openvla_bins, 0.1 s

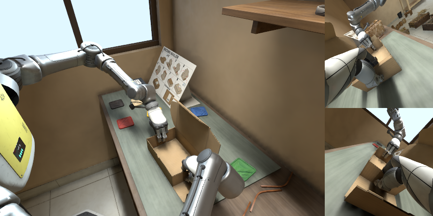R 96 271 739, -10 67 74, -46 -69 56, 0, tips 18 47 133, 17 60 135, 7 48 67, -11 47 60. L -12 147 901, 16 88 44, -45 -33 83, 5, tips 17 -39 132, 24 -59 134, 6 -60 133, -11 -47 59. Base. Camera 690, -6 -82 -58

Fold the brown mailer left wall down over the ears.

128 128 128 128 128 128 0 128 128 128 128 128 128 128 128 128 128 128 128 128 126 127 126 128 130 0 129 126 127 128 130 128 128 131 127 128 128 128 128 128 128
